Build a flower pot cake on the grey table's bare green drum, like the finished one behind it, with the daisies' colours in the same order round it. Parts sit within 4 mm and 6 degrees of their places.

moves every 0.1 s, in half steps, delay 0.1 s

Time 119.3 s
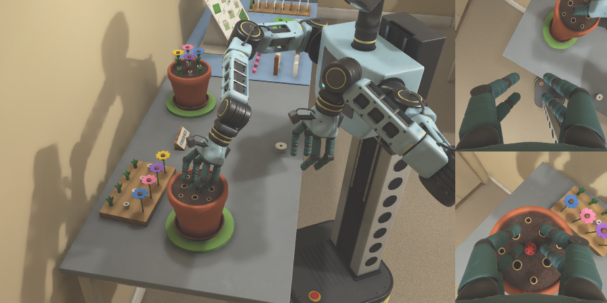C538 R478711484451582471449500586028t518478631i519521631m481523631r481478631e514651575 L547675466475597492466499594035t519526631i519474631m481474631r481526631e614658431

R494450512m500500501r500499500
R484436526m500499500
R465442548m500498500r500501500
R444462569
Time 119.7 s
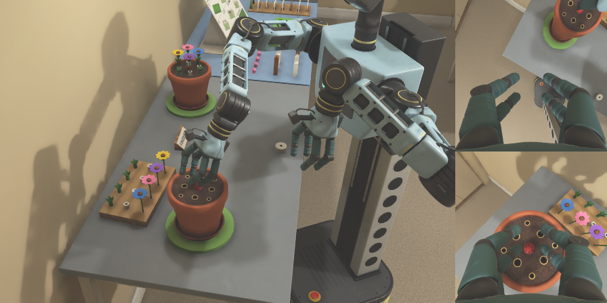C538 R477705486451582471449500586028t518478631i519522631m481524631r481477631e514649577 L547675466475597492466499594035t519526631i519474631m481474631r481526631e614658431

R432484584
R429500588e473496573
R442504573e481496558
R466504545
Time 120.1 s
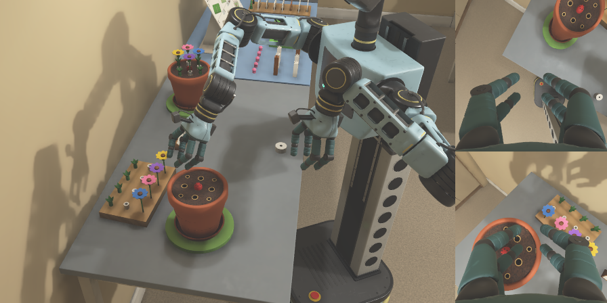C538 R467700497451582471449500586028t518478631i519522631m481523631r481478631e509646588 L547675466475597492466499594035t519526631i519474631m481474631r481526631e614658431

hold
hold
hold
hold
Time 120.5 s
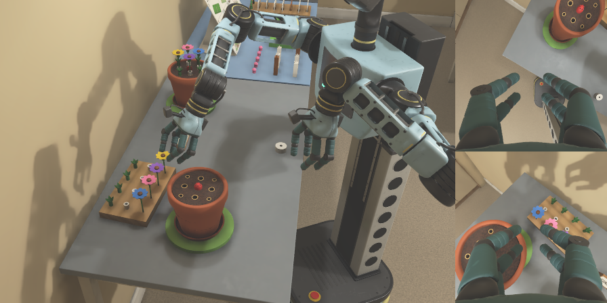C538 R462701503451582471449500586028t518478631i519522631m481522631r481478631e508646593 L547675466475597492466499594035t519526631i519474631m481474631r481526631e614658431

hold
hold
R503498505
hold
hold
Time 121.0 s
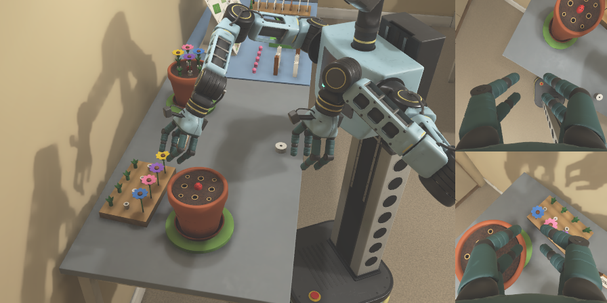C538 R462701503451582471449500586028t518478631i519522631m481522631r481478631e508646593 L547675466475597492466499594035t519526631i519474631m481474631r481526631e614658431

hold
hold
B503502500
R502498504 B512507500
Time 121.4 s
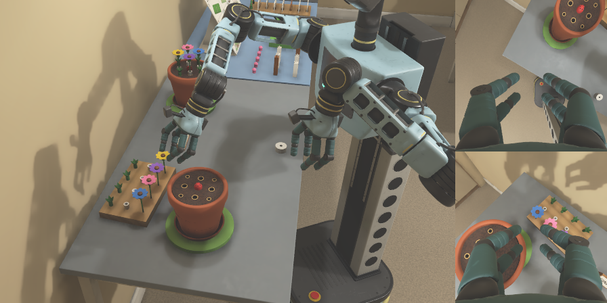C538 R462701503451582471449500586028t518478631i519522631m481522631r481478631e508646593 L547675466475597492466499594035t519526631i519474631m481474631r481526631e614658431

B525513499
B536519499
B543522499
B544524499
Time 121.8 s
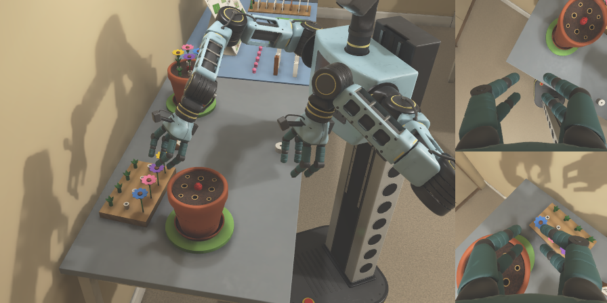C538 R454701494451582471450500586028t518478631i519522631m481522631r481478631e501646585 L538674457475596492466500594035t519526631i519474631m481474631r481526631e607658423

R501498502 B542522499
L508496507498500501500 B535519500
L509494509 B524513500
B511506500
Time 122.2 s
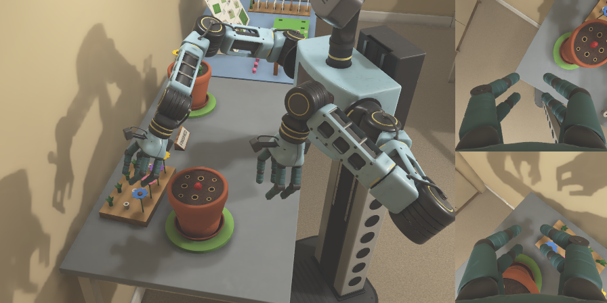C538 R440701479451582472450500586028t518478631i519522631m481522631r481478631e487645571 L524675441476597492467499594035t519526631i519474631m481474631r481526631e593658408

hold
hold
hold
hold
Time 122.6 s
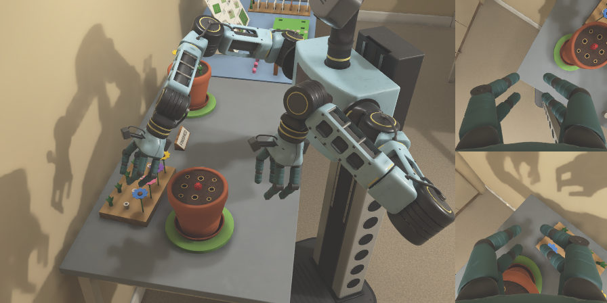C538 R440700479451582471450500586028t518478631i519522631m481522631r481478631e485645569 L524674442475596491467500594035t519526631i519474631m481474631r481526631e591658406

hold
hold
hold
hold
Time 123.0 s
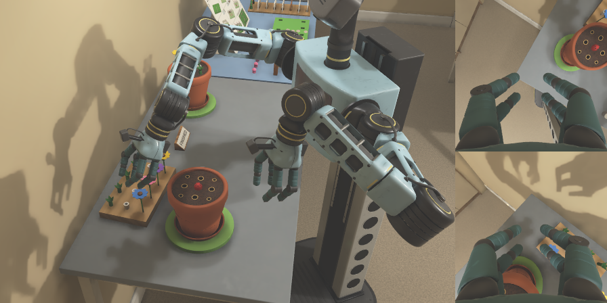C538 R439701478451582471450500586028t518478631i519522631m481522631r481478631e485646568 L523675440475597492466500594035t519526631i519474631m481474631r481526631e591658406

hold
hold
hold
R487516519500510500500t500501500i500499500m500498500r500502500
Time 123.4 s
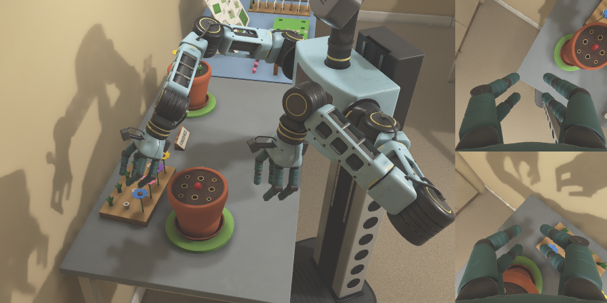C538 R439701478451582471450500586028t518478631i519522631m481522631r481478631e485646568 L523675441475597491467500594035t519526631i519474631m481474631r481526631e591658406

R474534537500522500500
R465550548500534500500i500498500
R464554549500540500500i500500501r500499500
R464554546501544502500i500501500r500499500
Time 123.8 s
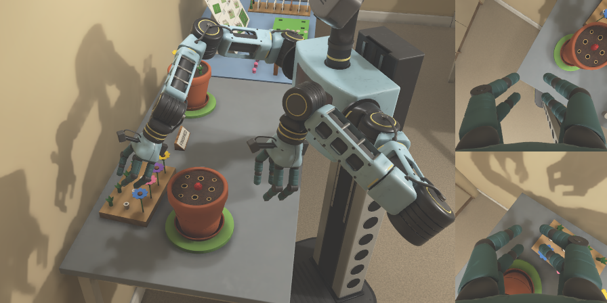C538 R435706484448582478461500592026t518479631i519520631m481521631r481480631e484647569 L523675441475597491467500594035t519526631i519474631m481474631r481526631e591658406

R467552542501544502500i500501500
R467550542499546503500
R470550543498546501500
R470556543500546500500
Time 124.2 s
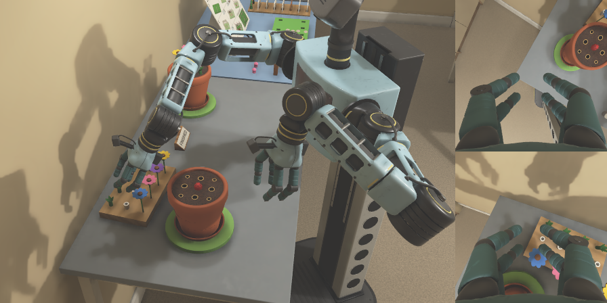C538 R429715491444582492486500599027t518479631i519521631m481521631r481479631e484651566 L524675441475597492467500594035t519526631i519474631m481474631r481526631e591658406

R471560541501544502500
R476568534501540502500
R484568526501534502500
R491550518500522500500
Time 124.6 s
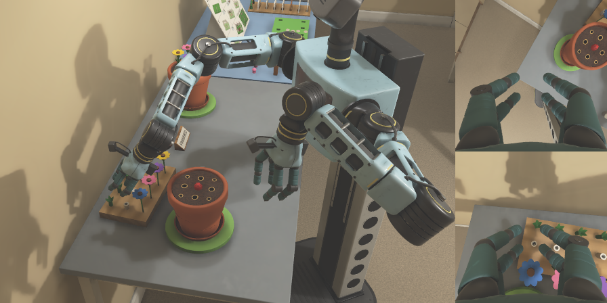C538 R424726497443582506510500599027t518479631i519521631m481521631r481479631e484657562 L523675441475597491467500594035t519526631i519474631m481474631r481526631e591658406

hold
hold
hold
hold
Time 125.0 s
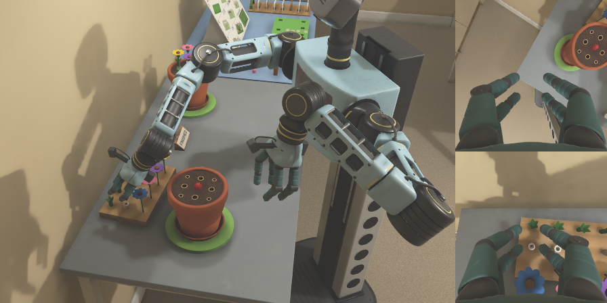C538 R423731499444582510518500598027t518479631i519521631m481521631r481479631e485662559 L524675441475597491467500594035t519526631i519474631m481474631r481526631e591658406

hold
R502522504
R500542504501502502500
R500554504
R500550504
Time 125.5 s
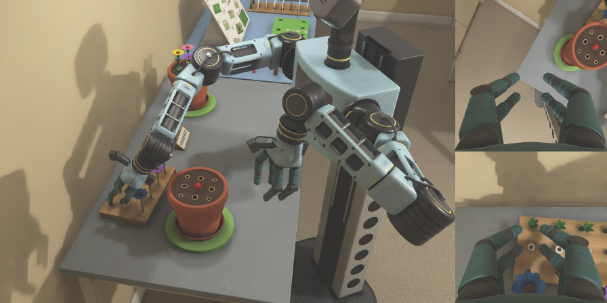C538 R423735499444582511518500598027t518479631i519521631m481521631r481479631e485663559 L524675441475597491467500594035t519526631i519474631m481474631r481526631e591658406

R502538504
R502528504
hold
R504508503
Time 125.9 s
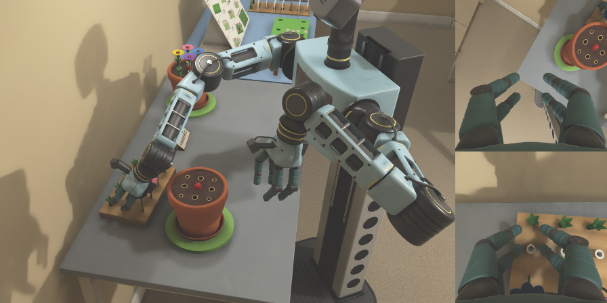C538 R423741499443582511519499598027t518479631i519521631m481521631r481479631e486668557 L523675441475597492467500594035t519526631i519474631m481474631r481526631e591658406

Rm500501500
hold
hold
R500500504498498501500t500504500i500495500m500495500
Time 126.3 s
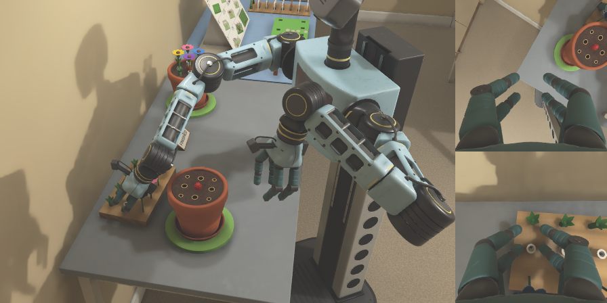C538 R423742499444582511519500598027t518479631i519521631m481521631r481479631e486668557 L523675441475597492467500594035t519526631i519474631m481474631r481526631e591658406

R500502504
Rt500504500i500495500m500495500
Rt500504500i500495500m500495500
Rt500504500i500495500m500495500
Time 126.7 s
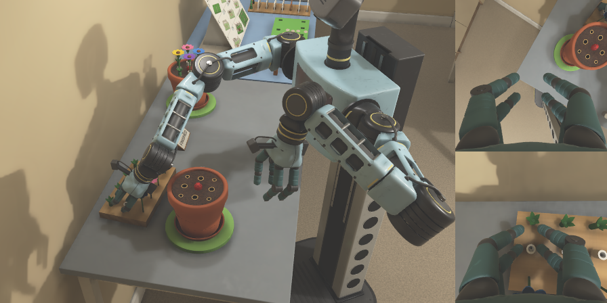C538 R423742499443582510518500598018t518483631i519517631m481516631r481478631e486668557 L524675441475597492467500594035t519526631i519474631m481474631r481526631e591658406

Rt500504500i500495500m500495500
Rt500504500i500495500m500495500
Rt500504500i500495500m500499500
R502492504t500504500i500495500m500500499
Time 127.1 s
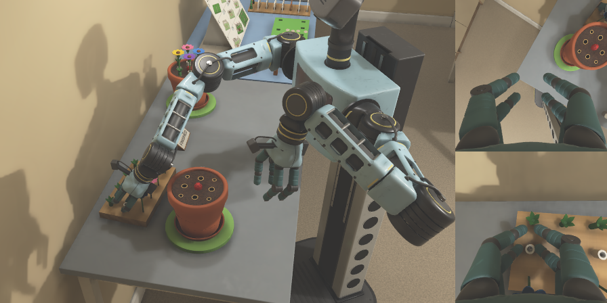C538 R423742499444582510518500598007t518488631i519511631m481513632r481478631e486668557 L524675441475597492467500594035t519526631i519474631m481474631r481526631e591658406

R501482502t500504500i500495500
R501470502t500504500i500495500
R502460504t500504500
R502438504t500501500i500499500r500501500
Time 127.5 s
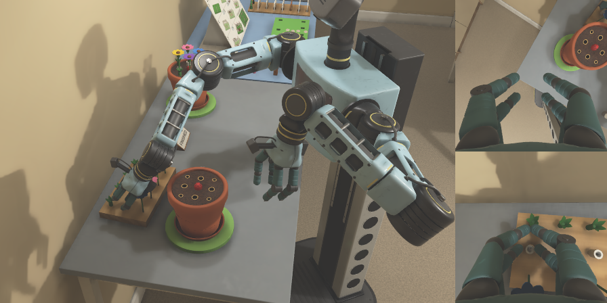C538 R423740499443582510518500598000t518492631i519506631m481513631r481478631e486667558 L523675441475597492467500594035t519526631i519474631m481474631r481526631e591658406

R501418502t500503498i500494497m500495498r500507498
R499394503t500503500i500498499m500496500r500505500
R502378504m500497501r500505500
R508370503499498498500m500498501r500503501
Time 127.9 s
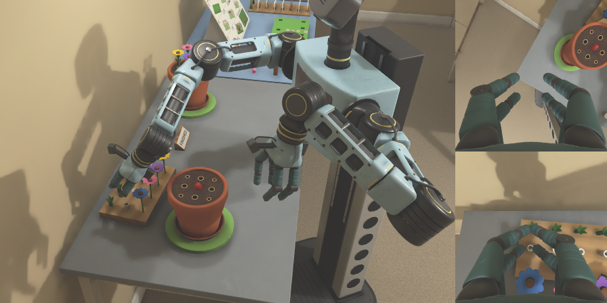C538 R423726499443582510518500598000t518493631i519506631m481510630r481483630e485660560 L523675441475597492467500594035t519526631i519474631m481474631r481526631e591658406

R516368501499496498500m500497501r500504501
R538376495500492500500m500496500r500505500
R561392488500490500500m500496500r500505500e512432516
R591422481500488500500m500497500r500506500
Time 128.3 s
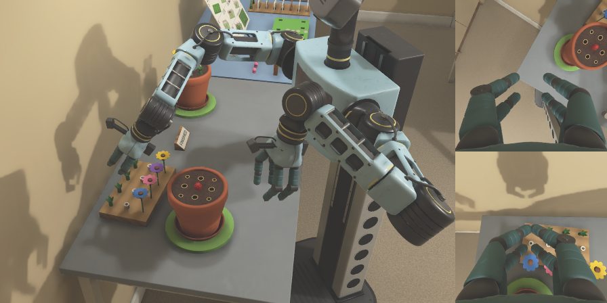C538 R426705498443582508515501599000t518494632i519507632m481507631r481487631e485649565 L523675441475597492467500594035t519526631i519474631m481474631r481526631e591658406

R611450477502488499500r500505500
R626474475502488499500r500505500
R629488473502486499500t500503499i500496499m500498499r500503499
R631500472500486500500t500506498i500493497m500494497r500505497
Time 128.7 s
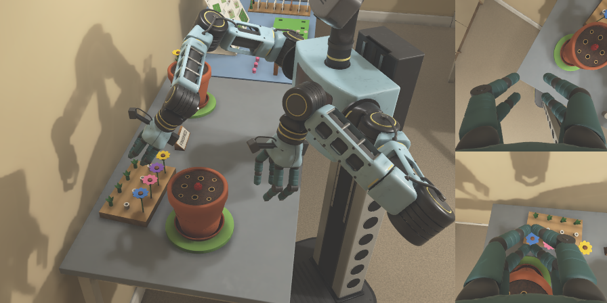C538 R441697495442582504508501600000t518494632i519507632m481505631r481491632e487640567 L524675441475597492467500594035t519526631i519474631m481474631r481526631e591658406

R629510473499488498500t500505498
R609526478499490498500
R585538483r500505498
R551534491m500495498
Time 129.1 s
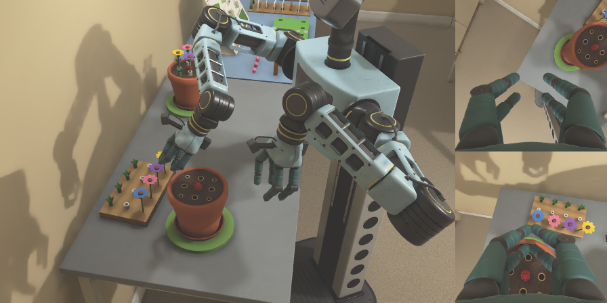C538 R463698489442581500500501600000t518495632i519507632m481504631r481492631e489637565 L524675441475597492467500594035t519526631i519474631m481474631r481526631e591658406

R527522496
Rr500505498
R504502503t500503498i500494497
hold
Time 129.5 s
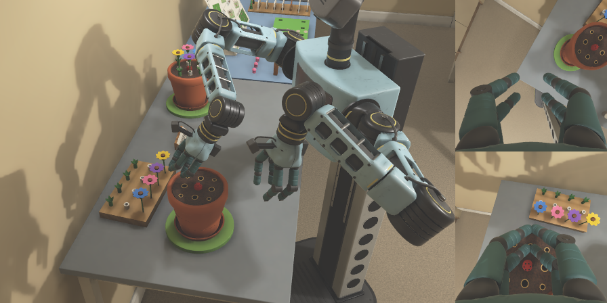C538 R468702488442582499500501600000t518495632i519507632m481504631r481492631e490638562 L523675441475597492467500594035t519526631i519474631m481474631r481526631e591658406

Rr500504498
Rm500496498 B502504500
B508513500
Ri500495497 B513522500
Rt500503498 B514524500
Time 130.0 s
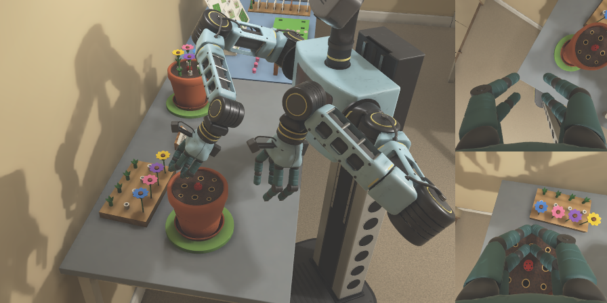C538 R468702487442582499500501600000t518494631i519507631m481504631r481491631e489638559 L523674439475596491467500594035t519526631i519474631m481474631r481526631e590658403

B510516500
Rt500502499i500495498
hold
hold
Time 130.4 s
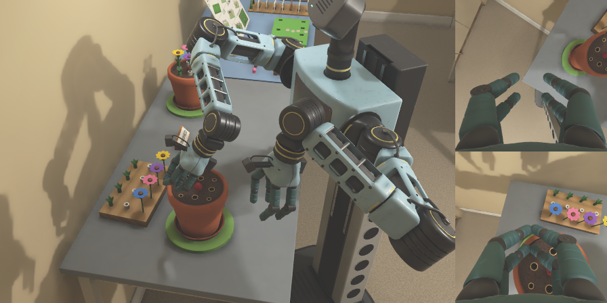C538 R465703475443582500500500600000t518494631i519507631m481504631r481491631e488638551 L521676428475597492466499594035t519526631i519474631m481474631r481526631e588658395

hold
hold
hold
Ri500496498
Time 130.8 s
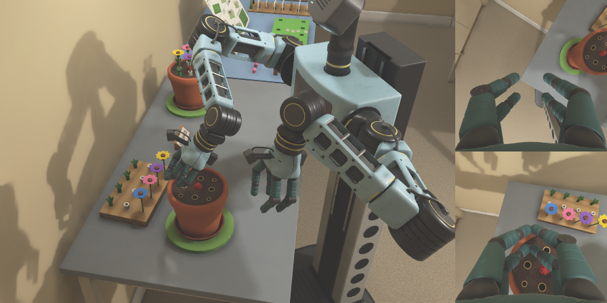C538 R466702478443582499500501600000t518494631i519507631m481504631r481491631e488638552 L521674431475596491467500594035t519526631i519474631m481474631r481526631e589658395

hold
hold
Rm500497498r500503498
hold
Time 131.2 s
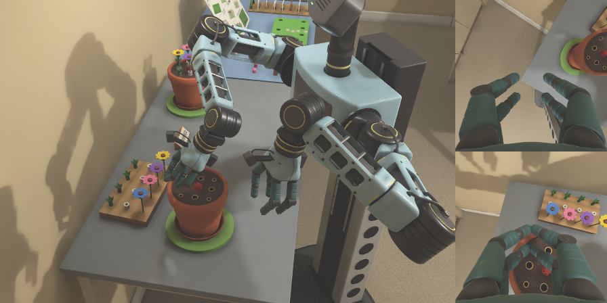C538 R466702478443582499500501600000t518494631i519507631m481504631r481491631e488638552 L521674431475597491467500594035t519526631i519474631m481474631r481526631e588658395

hold
R497498504t500502499
R473498518498502496500t500500499i500499498m500499499r500502499
R444500531499506494500t500492500i500507500m500508501r500495501
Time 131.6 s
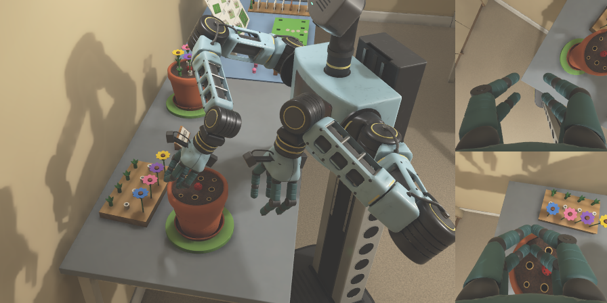C538 R466702478443582499500500600000t518494631i519507631m481504630r481491630e488638552 L521675430475597492467500594035t519526631i519474631m481474631r481526631e589658395

R414504544500510487500t500484500i500515500m500516501r500488501
R396508552501514484500t500484501i500516501m500517501r500487501
R387512555499516480500i500511500
R386514557499518479500t500496500i500505500m500506500
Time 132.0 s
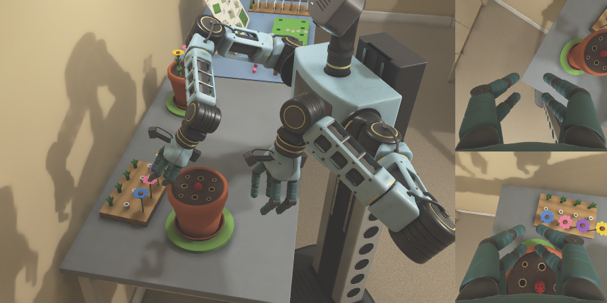C538 R454703483448585502505500600021t518481631i519518631m481516631r481483631e485640557 L521675430475597492467500594035t519526631i519474631m481474631r481526631e589658395

R386518557498520477500i500501500m500502500r500499500
R387526557496520478500t500501500
R398546551496520478500
R412568547495518480500i500499500
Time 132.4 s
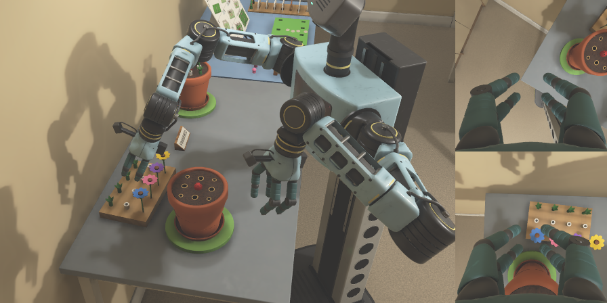C538 R435706492460592506515500599029t518477631i519523631m481522631r481478631e482646561 L521675430475596491467500594035t519526631i519474631m481474631r481526631e589658395

R435592536497516484500m500499500
R457608525496512487500t500501500i500499500
R480608514498508492500i500499500
R493594508
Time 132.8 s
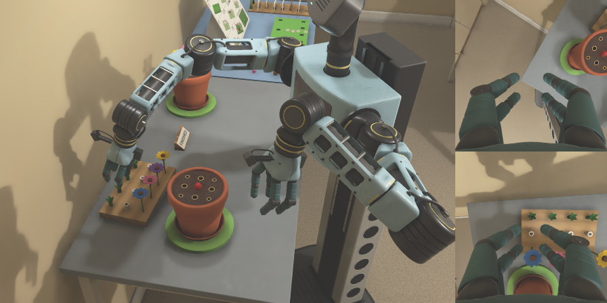C538 R423717498471595507524500597028t518478631i519522631m481522631r481478631e480656558 L521675430475597491467500594035t519526631i519474631m481474631r481526631e589658395

R501562502
R503532501
hold
hold
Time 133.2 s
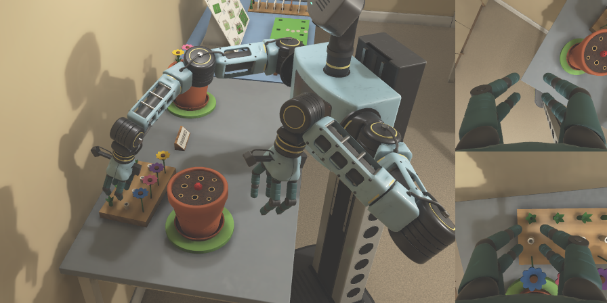C538 R421732499474596508527500596026t518479631i519521631m481521631r481478631e481663556 L521675430475597491467500594035t519526631i519474631m481474631r481526631e589658395

hold
hold
R504520503
R504542505
R504554505
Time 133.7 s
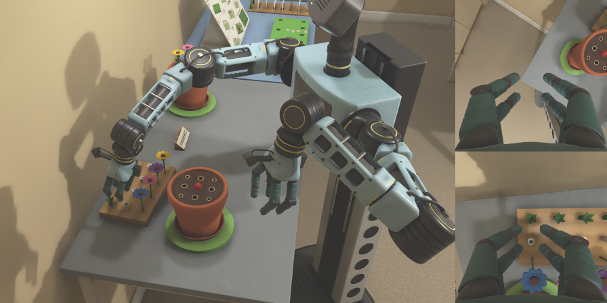C538 R422733499473596508527500596026t518479631i519521631m481521631r481478631e481664556 L521675430475597492467500594035t519526631i519474631m481474631r481526631e589658395

R504552503
R503538501498500501500
R501528502
R502516504
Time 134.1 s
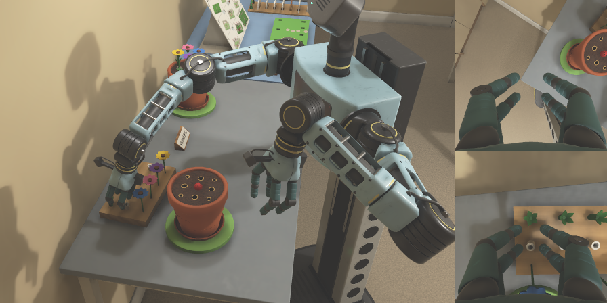C538 R422741499474596508527500596026t518479631i519521631m481521631r481478631e481668555 L521675430475597492467500594035t519526631i519474631m481474631r481526631e589658395

hold
hold
hold
hold
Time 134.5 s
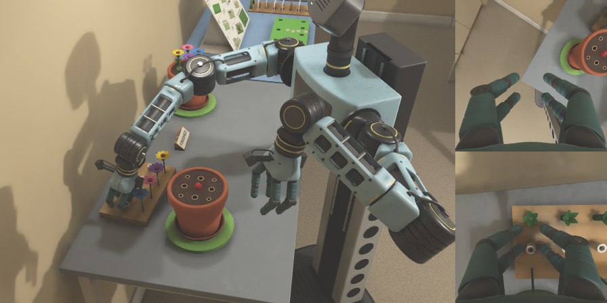C538 R422743499473596507527500596026t518479631i519521631m481521631r481478631e481669555 L521675430475597492467500594035t519526631i519474631m481474631r481526631e589658395

Rt500505500i500490500m500495500r500505500
R503500501
R501502502t500505500i500495500m500495500r500505500
Rt500505500i500496500m500495500r500505500
Rt500505500m500495500r500505500
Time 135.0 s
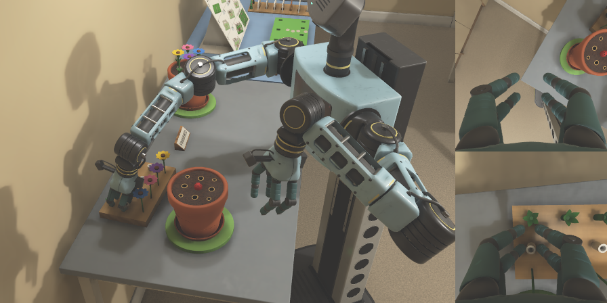C538 R422744499473596507527500596014t518483631i519513631m481517631r481483631e481670554 L521675430475597492467500594035t519526631i519474631m481474631r481526631e589658395

Rt500502499i500497499m500497499r500503499
Rt500502499i500495498m500495498r500505498
R504496503
R504488503i500497499
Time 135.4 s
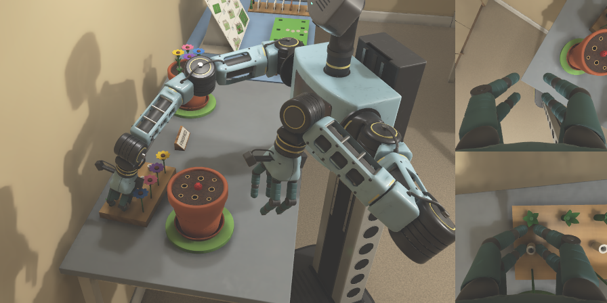C538 R422744499473596507527500596006t518488630i519510630m481514631r481485631e481670554 L521675430475597492467500594035t519526631i519474631m481474631r481526631e589658395

R502478504
R501470502
R501460502
R501436502
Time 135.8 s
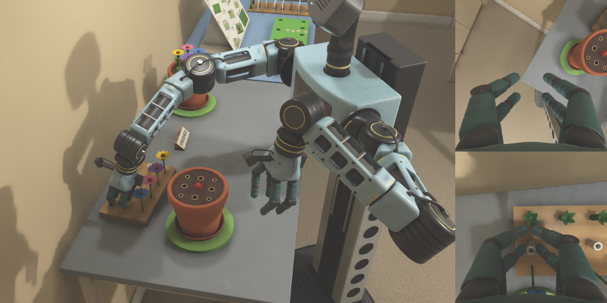C538 R422741499473596507527500596004t518488630i519508629m481514631r481485631e481668555 L521675430475597492467500594035t519526631i519474631m481474631r481526631e589658395

R502410504
R502382504
R504366503
R513358500
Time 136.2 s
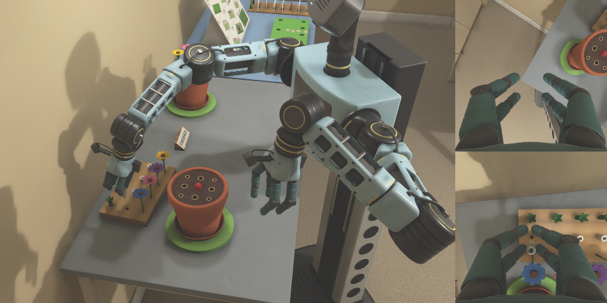C538 R422726499473596507527501596004t518488630i519508629m481514631r481486631e480662557 L521675430475597492467500594035t519526631i519474631m481474631r481526631e589658395

R528360498
R559382489501500497500e511434514
R593412482e510440517
R622450477
